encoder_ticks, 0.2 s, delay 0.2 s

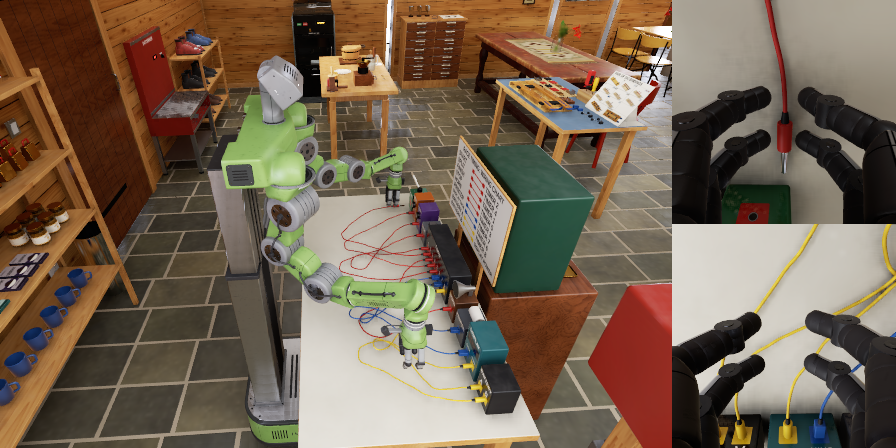R joints 34 -20 66 68 119 149 -6, 400 -413 898, 0 0 -100, 0 100 0, 31, tips 18 -23 147, 18 23 146, -18 23 147, -18 -24 147. L joints 39 34 29 25 34 -112 -93, 501 554 832, -7 0 -100, 1 100 0, 18, tips 19 17 147, 18 -17 147, -18 -18 146, -18 17 147. Torso joints 724. Base. Camera 170 -1158 1918, 2 82 -57, 100 -5 -3
2436,1823,2794,2821,3398,3748,1985,31,18,-23,147,18,23,146,-18,23,147,-18,-24,147,2494,2437,2383,2329,2435,777,985,18,19,17,147,18,-17,147,-18,-18,146,-18,17,147,724,0,0,2048

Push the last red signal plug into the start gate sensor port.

2434,1823,2794,2821,3397,3748,1986,30,18,-24,147,18,23,146,-18,23,147,-18,-23,146,2493,2478,2313,2314,2401,840,957,3,19,10,147,18,-8,147,-18,-12,146,-18,10,147,724,0,0,2048
